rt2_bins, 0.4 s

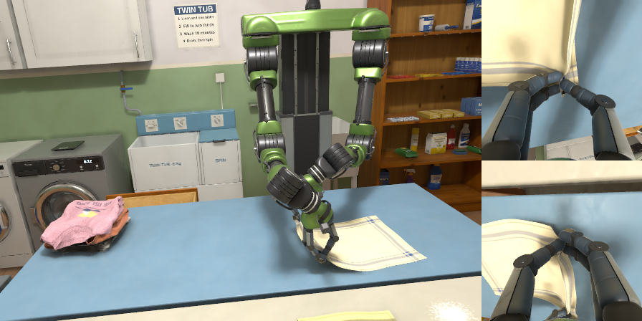R 674 -159 907, 5 15 -99, 7 -99 -14, 0, tips 0 -4 144, 12 4 146, -12 7 145. L 462 -166 909, -1 -24 -97, 6 -97 24, 0, tips 0 6 141, 12 -9 144, -12 -8 144. Base. Camera 1482 -431 1458, -95 7 -31, 9 99 -6

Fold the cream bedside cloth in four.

0 128 138 156 121 128 128 255 128 128 128 128 128 128 128 128 128 128 137 156 127 128 128 255 128 128 128 128 128 128 128 128 128 128 128 128
